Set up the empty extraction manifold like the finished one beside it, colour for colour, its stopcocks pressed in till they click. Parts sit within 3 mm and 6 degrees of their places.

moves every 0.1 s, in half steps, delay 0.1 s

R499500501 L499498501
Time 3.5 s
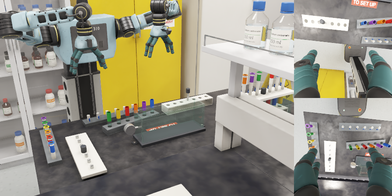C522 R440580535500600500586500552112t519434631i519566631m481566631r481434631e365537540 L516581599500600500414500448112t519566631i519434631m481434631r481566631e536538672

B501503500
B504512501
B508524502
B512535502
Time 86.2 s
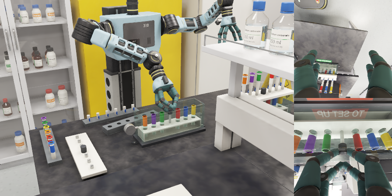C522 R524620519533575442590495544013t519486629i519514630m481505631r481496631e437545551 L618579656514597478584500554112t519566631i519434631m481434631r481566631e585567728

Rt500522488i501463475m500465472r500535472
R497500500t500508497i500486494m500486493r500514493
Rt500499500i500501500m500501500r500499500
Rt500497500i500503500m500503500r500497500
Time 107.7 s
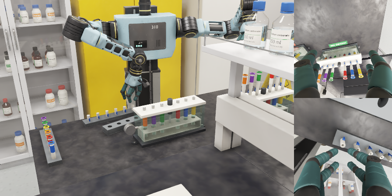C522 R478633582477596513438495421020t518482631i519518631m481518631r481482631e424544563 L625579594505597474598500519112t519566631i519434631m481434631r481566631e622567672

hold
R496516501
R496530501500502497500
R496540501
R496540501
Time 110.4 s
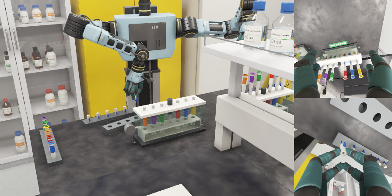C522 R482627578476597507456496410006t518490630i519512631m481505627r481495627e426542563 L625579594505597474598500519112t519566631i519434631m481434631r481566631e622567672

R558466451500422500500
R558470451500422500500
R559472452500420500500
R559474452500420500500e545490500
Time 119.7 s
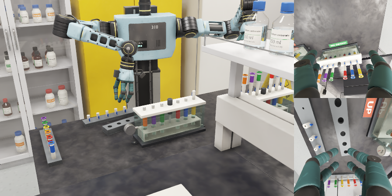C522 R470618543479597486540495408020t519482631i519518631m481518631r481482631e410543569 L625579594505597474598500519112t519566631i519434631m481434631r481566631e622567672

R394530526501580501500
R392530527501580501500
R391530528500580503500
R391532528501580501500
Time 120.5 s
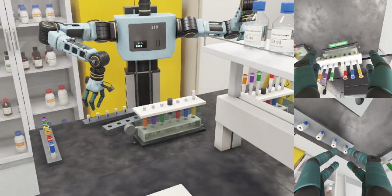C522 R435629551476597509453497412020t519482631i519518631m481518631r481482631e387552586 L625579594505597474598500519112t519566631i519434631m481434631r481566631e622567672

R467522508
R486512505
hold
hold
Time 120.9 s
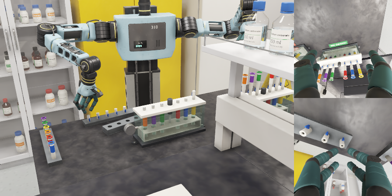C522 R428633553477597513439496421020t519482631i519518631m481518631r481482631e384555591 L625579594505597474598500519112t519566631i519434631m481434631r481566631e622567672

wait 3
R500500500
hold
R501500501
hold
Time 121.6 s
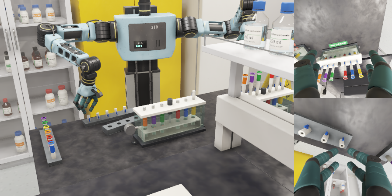C522 R428633553477596513439496421020t519482631i519518631m481518631r481482631e384555591 L625579594505597474598500519112t519566631i519434631m481434631r481566631e622567672

hold
hold
R500512503500502500500
R498526504500504500500e500516497
R498536504e500522497 Le500500497
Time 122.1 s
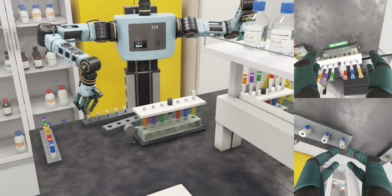C522 R428634553477596513438496421020t519482631i519518631m481518631r481482631e384555590 L625579594505597474598500519112t519566631i519434631m481434631r481566631e622567672

R498538504
R498528504
hold
hold
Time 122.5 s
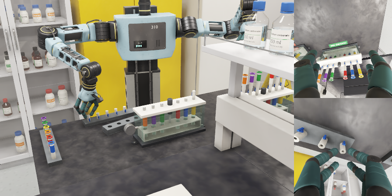C522 R428639553477596513437496422020t519482631i519518631m481518631r481482631e384558590 L625579594505597475598500519112t519566631i519434631m481434631r481566631e622567672

hold
hold
Rt500504500i500496500m500496500r500505500
hold
Ri500496500m500496500r500505500
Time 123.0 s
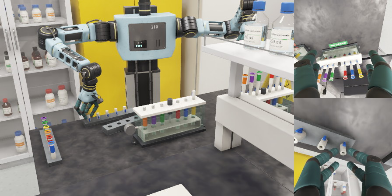C522 R428640553477596513437496422017t519484631i519517631m481516631r481484631e384558590 L625579594505597474598500519112t519566631i519434631m481434631r481566631e622567672

Rt500504500i500496500m500496500r500504500
Rt500503499i500495498m500495498r500505498
Rt500513495i500480491m500480491r500520491
Rt500522488i500466479m500467479r500533479
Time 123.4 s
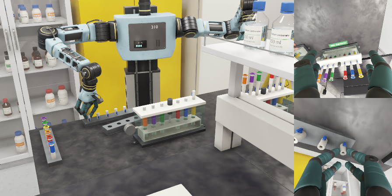C522 R428640553477596513437496422010t519487631i519513631m481511630r481489630e384558590 L625579594505597474598500519112t519566631i519434631m481434631r481566631e622567672

Rt500527483i500461471m500465473r500536472
R499490501t500526484i500463472m500469476r500531475
R499472501t500525485i500463473r500531476
R506450500499494499500
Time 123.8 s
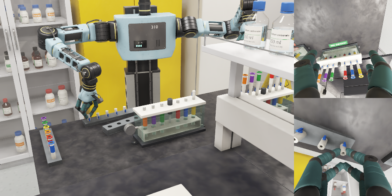C522 R428639553477596513437496422005t519490629i519511630m481505628r481496628e384558590 L625579594505597474598500519112t519566631i519434631m481434631r481566631e622567672

R517430498500482500500i500462472m500469476r500531475
R539426489500464500500
R565432482500444500500
R586446476500432500500e550466439
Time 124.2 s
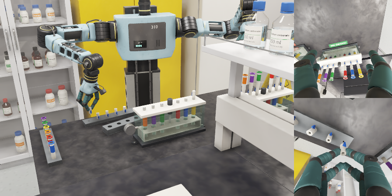C522 R431629552476597510447496415005t519490629i519511630m481505628r481496628e384556590 L625579594505597474598500519112t519566631i519434631m481434631r481566631e622567672

R598458474500424500500e562466431
R599466473499422501500
R598470474500422500500
R595474474500422500500
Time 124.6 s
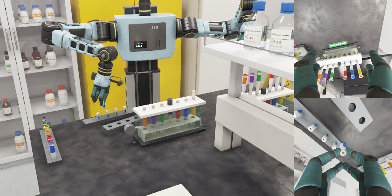C522 R447622547474596499487495401005t519490629i519511630m481505628r481496628e392551580 L625579593505597475598500519112t519566631i519434631m481434631r481566631e622567672

R593476475500420500500
R593476475499420499500
R593476475499420499500
R593476475499422499500e560480468
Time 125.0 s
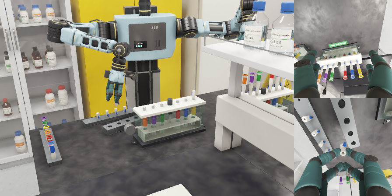C522 R463618543476596488532496405005t519490629i519511630m481505628r481496628e403548572 L625579594505597474598500519112t519566631i519434631m481434631r481566631e622567672

R593476475499422499500
R593476475500420500500
R593476478500420500500
R595476479499420499500
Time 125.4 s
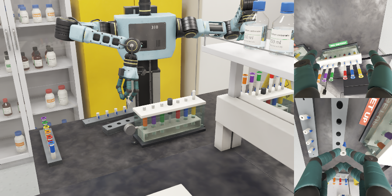C522 R479614538484596479570496428005t519490629i519511630m481505628r481496628e413545567 L625579594505597474598500519112t519566631i519434631m481434631r481566631e622567672

R595476479499420499500
R595476479499420499500e556490484
R597476480499420499500
R599474481499422499500
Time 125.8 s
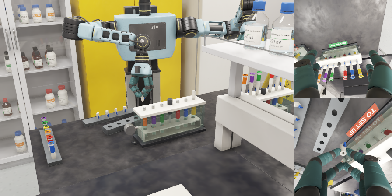C522 R495610535495596474594496466005t519490629i519511630m481505628r481496628e422544563 L625579594505597474598500519112t519566631i519434631m481434631r481566631e622567672

R602474481499422499500
R603474483499420499500
R604474484499420499500
R606474483499420499500
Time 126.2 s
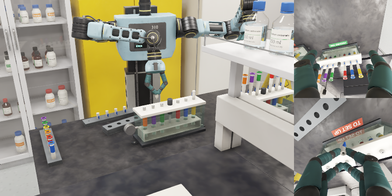C522 R512606531506597475599496510005t519490629i519511630m481505628r481496628e433544561 L625579594505597474598500519112t519566631i519434631m481434631r481566631e622567672

R609472483499420499500e585508496
R610472484499422499500e592508500
R610474487499426499500
R595482489499438499500
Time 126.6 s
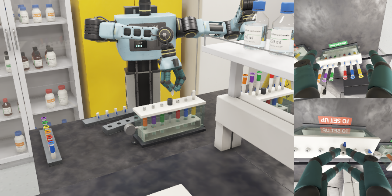C522 R531602529517597480585496552005t519490629i519511630m481505628r481496628e446545561 L625579594505597474598500519112t519566631i519434631m481434631r481566631e622567672

R573496491499454499500
R546504494499470499500
R521504497t499524486i501461471
hold
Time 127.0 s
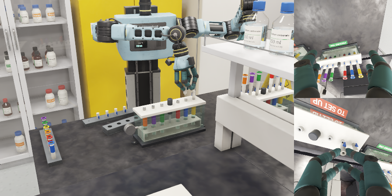C522 R543601527521597485569496573005t519490629i519511630m481505628r481496628e458548562 L625580594505597474598500519112t519566631i519434631m481434631r481566631e622567672

hold
hold
hold
hold
hold
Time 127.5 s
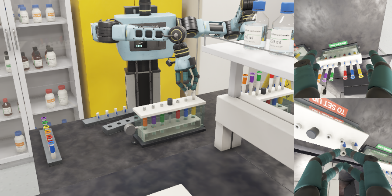C522 R544601527522596485568496574005t518489629i519511630m481505628r481496628e460549562 L625579594505597474598500519112t519566631i519434631m481434631r481566631e622567672

R496498501
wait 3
R497506500501502501500
R497514500504502502500
R497524500
R497530500
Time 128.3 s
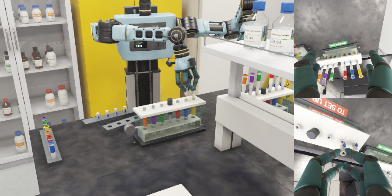C522 R544602527521597486568496573005t518489629i519511630m481505628r481496628e460549562 L625579594505597474598500519112t519566631i519434631m481434631r481566631e622567672

R497532503
R497532503
R497528503
R497528503
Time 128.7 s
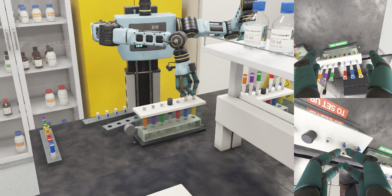C522 R544607527521597487568495573005t518490629i519511630m481505628r481496628e460552562 L625579594505597474598500519112t519566631i519434631m481434631r481566631e622567672

R499528501t501524486i500461469m500468475r500532474
R499524499501500501500t501526485i500461471
R499510499
R497498500
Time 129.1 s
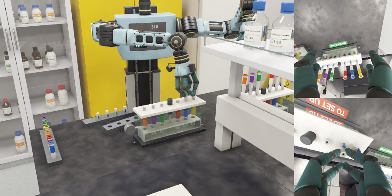C522 R543608527521597487568495573005t518490629i519511630m481505628r481496628e461553562 L625579594505597474598500519112t519566631i519434631m481434631r481566631e622567672

R497496500
hold
R497498503
Re501492501
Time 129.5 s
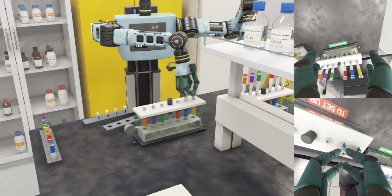C522 R544607527520597488568495573005t518490629i519511630m481505628r481496628e461552562 L625580593505597475598500519112t519566631i519434631m481434631r481566631e622567672

hold
hold
hold
hold
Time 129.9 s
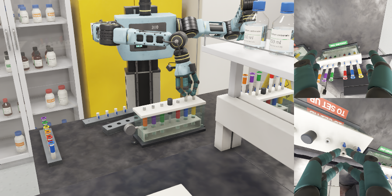C522 R544607527520597487568495573005t518490629i519511630m481505628r481496628e461551562 L625579594505597474598500519112t519566631i519434631m481434631r481566631e622567672

Rt500514493i500477488m500482489r500518489
Rt500501500i500501500m500501500r500501500
Rt500498500i500502500m500502500r500498500
Rt500496500i500504500m500504500r500496500
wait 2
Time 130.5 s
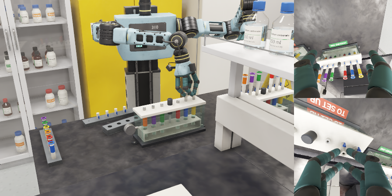C522 R543607527520597487568495573012t518486629i519515630m481509628r481493628e461551562 L625579594505597474598500519112t519566631i519434631m481434631r481566631e622567672

Rm500504501r500495501
Rt500498501i500501500m500506502r500493502
Ri500502500m500507502r500493502
Rt500497502i500502501m500506502r500494502
Rr500496501
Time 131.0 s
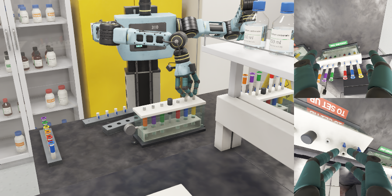C522 R543607527520597487568495573016t518484630i519517630m481514629r481486630e461551562 L625579594505597474598500519112t519566631i519434631m481434631r481566631e622567672

hold
hold
R497480503
R494462503500502500500
R486446505500508500500
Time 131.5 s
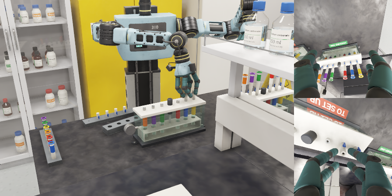C522 R543607527520597487568495573020t518482631i519518631m481517631r481483631e461551562 L625579594505597474598500519112t519566631i519434631m481434631r481566631e622567672

R470446508500518500500
R441466513500538500500
R414496518500556500500
R397518523501570501500e413480493
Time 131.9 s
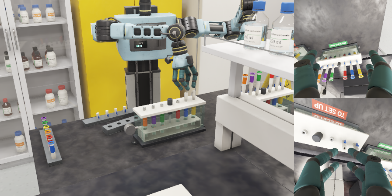C522 R540599528519597485575495566020t518482631i519518631m481517631r481483631e456547562 L625580594505597474598500519112t519566631i519434631m481434631r481566631e622567672

R390528524503576500500
R391532526503578500500
R394532526503580500500
R398532527504580502500
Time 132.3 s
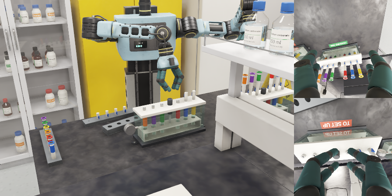C522 R523602531512597479595495531020t518482631i519518631m481517631r481483631e442544561 L625579594505597474598500519112t519566631i519434631m481434631r481566631e622567672

R400532526504582502500e442496507
R401530527503582500500e441494510
R401530527503582500500e443496511
R402530529503580500500
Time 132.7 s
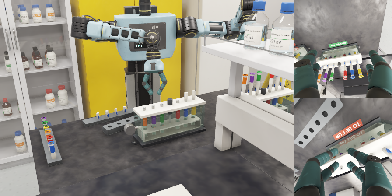C522 R507607535502597477599495486020t518482631i519518631m481517631r481483631e431543562 L625579594505597474598500519112t519566631i519434631m481434631r481566631e622567672

R405530529503580500500
R406528531503580500500
R409528531503580500500
R409528531503580500500e447508518
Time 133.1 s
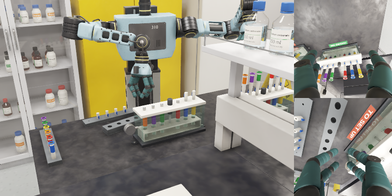C522 R491612539493598479583494444020t518482631i519518631m481517631r481483631e421544564 L625579594505597474598500519112t519566631i519434631m481434631r481566631e622567672

R411528532503580500500e447508521
R410528535501580499500
R410528535501580499500
R410528535501580499500
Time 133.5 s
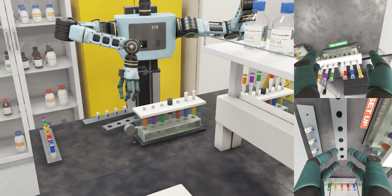C522 R476617544485598486550495414020t518482631i519518631m481517631r481483631e411546567 L625580594505597474598500519112t519566631i519434631m481434631r481566631e622567672

R410530535501580499500
R412530537501580499500
R410530538501580499500e437516549
R409532539500580500500
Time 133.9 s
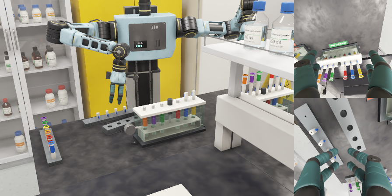C522 R462622550482598494507495400020t518482631i519518631m481517631r481483631e400549574 L625579594505597474598500519112t519566631i519434631m481434631r481566631e622567672

R407532538500580500500
R410534538499576499500
R413534535500570497500
R432536529500556500500
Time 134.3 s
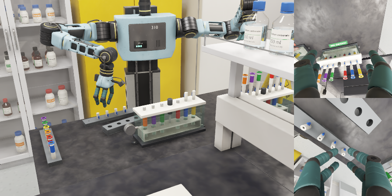C522 R447627555482598502462495407020t518482631i519518631m481517631r481483631e389553584 L625579594505597474598500519112t519566631i519434631m481434631r481566631e622568672

R452534522500540500500
R474524513
hold
hold
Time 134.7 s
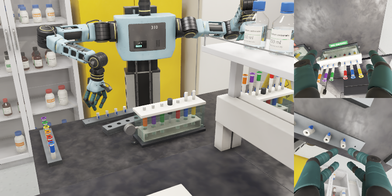C522 R438633559484598506440495420020t518482631i519518631m481517631r481483631e383557592 L625579594505597474598500519112t519566631i519434631m481434631r481566631e622567672

hold
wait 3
R501500501
hold
hold
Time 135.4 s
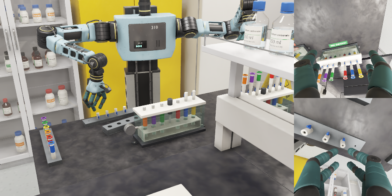C522 R437633559484598507439495421020t518482631i519518631m481517631r481483631e383557592 L625579594505597474598500519112t519566631i519434631m481434631r481566631e622567672

hold
R500514500
R499530499503502500500
R499540499
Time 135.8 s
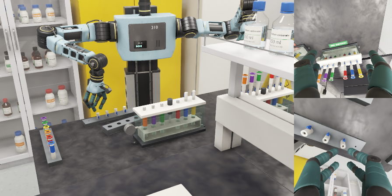C522 R438634559484598507439495421020t518482631i519518631m481517631r481483631e383557592 L625579594505597474598500519112t519566631i519434631m481434631r481566631e622567672

R497540500
R499528501
hold
hold
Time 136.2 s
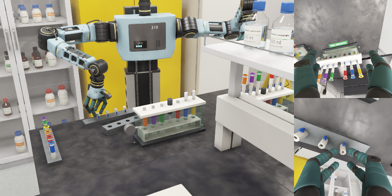C522 R438640559484598508438496422020t518482631i519518631m481517631r481483631e384558590 L625579593505597474598500519112t519566631i519434631m481434631r481566631e622567672

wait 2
Rt500506500i500495500m500496501r500504501
hold
Rt500506500i500495500m500496500r500504500
Rt500502499i500498499
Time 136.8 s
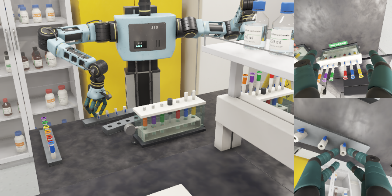C522 R438641559484598508438496422013t518486631i519515631m481515631r481485631e384559589 L625579594505597474598500519112t519566631i519434631m481434631r481566631e622567672

Rt500509497i500487495m500487495r500513495
Rt500516492i500475487m500476487r500525487
Rt500522488i500467479m500469480r500532480
Rt500520489i500469482m500477485r500523485
